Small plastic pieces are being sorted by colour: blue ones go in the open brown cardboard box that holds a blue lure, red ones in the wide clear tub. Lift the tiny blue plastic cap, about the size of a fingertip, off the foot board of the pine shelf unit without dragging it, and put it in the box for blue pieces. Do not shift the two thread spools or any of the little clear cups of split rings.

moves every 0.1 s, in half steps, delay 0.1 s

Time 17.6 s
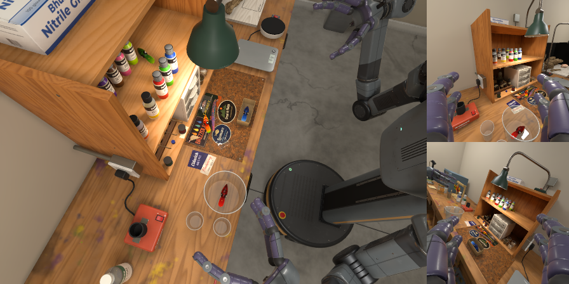C567 R598618403407507464464458583151t522413676i522587676m478587676r478413676e688706383 L511630250437507577578505563151t522588676i522412676m478412676r478588676e623701223

hold
Le510496483
Le525490456
Le533482439
Le535478437
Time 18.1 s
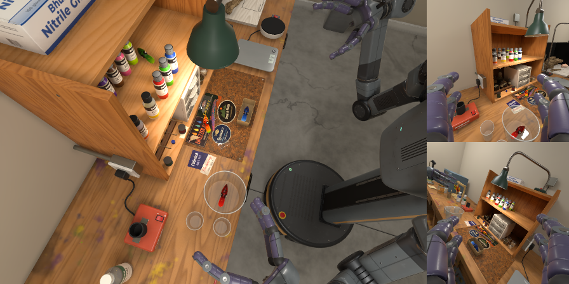C567 R598618404407507464464458583151t522413676i522587676m478587676r478413676e688706383 L511630250437507577578505563151t522588676i522412676m478412676r478588676e625700218

Le533476439
Le534472441
Le533470444
Le531466446
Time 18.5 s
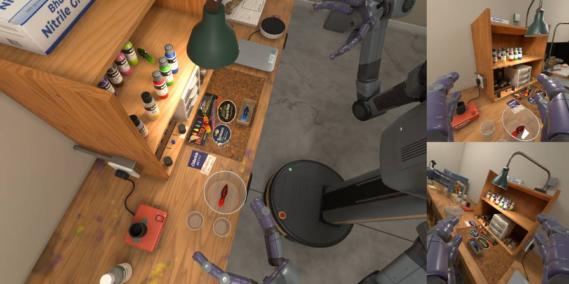C567 R598618404407507464464458583151t522413676i522587676m478587676r478413676e688706383 L511630250437507577578505563151t522588676i522412676m478412676r478588676e633695204

Le530464449
Le528462451
Le527462453
Le524460456
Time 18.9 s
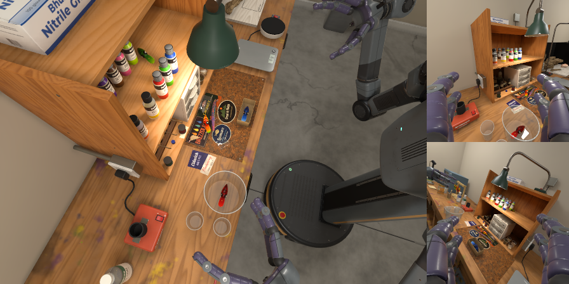C567 R598618403407507464464458583151t522413676i522587676m478587676r478413676e688706383 L511630250437507577578505563151t522588676i522412676m478412676r478588676e639686192

hold
Le506490492
hold
hold
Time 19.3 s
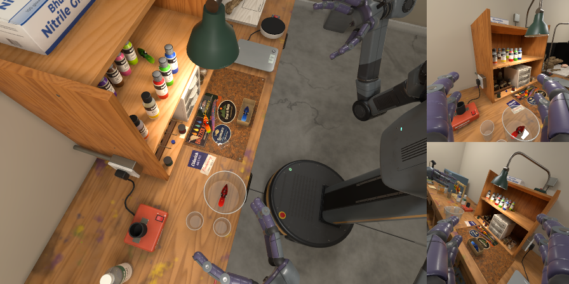C567 R598618403407507464464458583151t522413676i522587676m478587676r478413676e688706383 L511630250437507577578505563151t522588676i522412676m478412676r478588676e642681186

L499500502t500499500i500501500m500501500r500499500
L491506513t500491500i500509500m500509500r500491500
L481512528497498497500t500488500i500512500m500512500r500488500
L469522546497496495500t500489500i500511500m500511500r500489500
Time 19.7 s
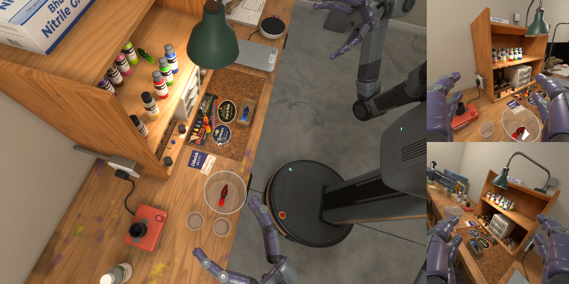C567 R598618403407507464464458583151t522413676i522587676m478587676r478413676e688706383 L509631252437507577577505563144t522582676i522418676m478418676r478582676e642681186

L462530560494494493500t500493500i500511500m500511500r500489500
L459538571494494491500t500495500i500511500m500511500r500489500
L459544579493492489500t500495500i500511500m500511500r500489500
L460550581491490488500t500494500i500511500m500511500r500489500
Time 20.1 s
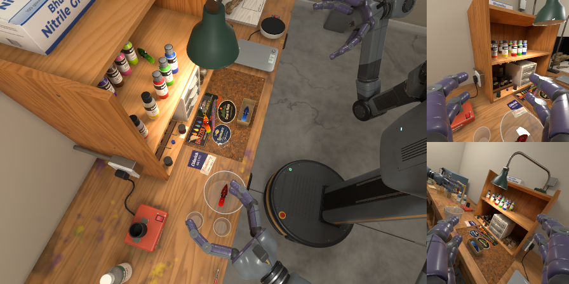C567 R598618403407507464464458583151t522413676i522587676m478587676r478413676e688706383 L501639266435515574575503566119t522571676i522433676m478433676r478567676e634675182

L464550580491490488500t500493500i500511500m500511500r500489500
L470548574491492490500t500492500i500511500m500511500r500489500e436418470
L475546569491492490500t500491500i500512500m500512500r500488500e433408474
L479540561493492489500t500491500i500512500m500512500r500488500e433406483
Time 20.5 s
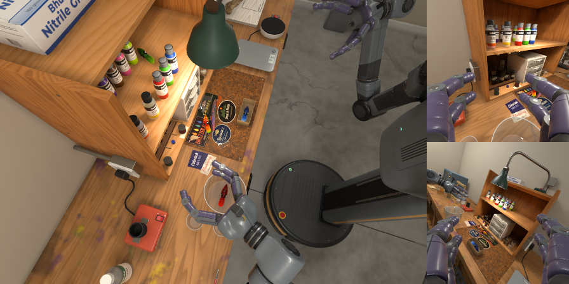C567 R598618403407507464464458583151t522413676i522587676m478587676r478413676e688706383 L493650283432525569571501570096t522562676i522446676m478446676r478554676e621660175

L483532546494494491500t500491500i500512500m500512500r500488500e445434496
L485528535494496493500t500491500i500512500m500512500r500488500e460494515
L487526535494496493500t500491500i500512500m500512500r500488500e467540532
L485532543494494491500t500489500i500512500m500512500r500488500e462556543
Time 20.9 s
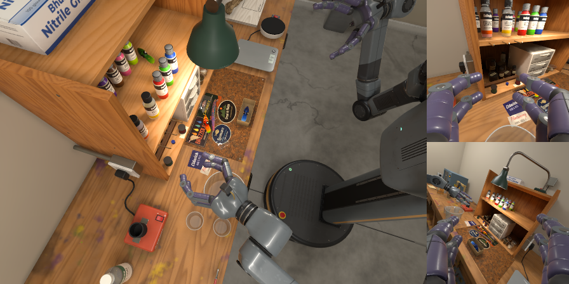C567 R598618404407507464464458583151t522413676i522587676m478587676r478413676e688706383 L489657293431532564568500573070t522550676i522461676m478461676r478539676e610649175

L478542558493492489500t500488500i500513500m500513500r500487500
L474550571491492488500t500488500i500506500m500506500r500494500
L471554578490490486500t500487500i500506500m500506500r500494500
L469556579490490486500t500487500
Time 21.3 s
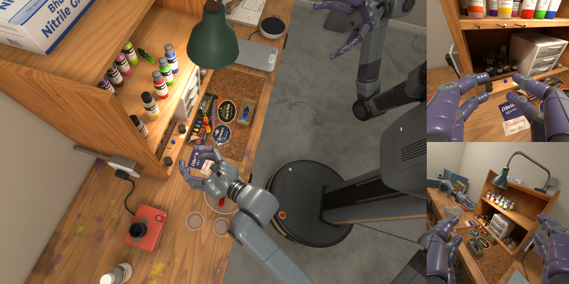C567 R598618403407507464464458583151t522413676i522587676m478587676r478413676e688706383 L484668306430542558564499577043t522535676i522473676m478473676r478527676e600662187

L467558577491490488500t500497499i500507498m500507498r500493498
L462556574491492490500t500490496i500518494m500518494r500482494
L458548569491492490500t500496499i500505499m500505499r500495499
L458540561492494492500t500490498i500508498m500508498r500492498
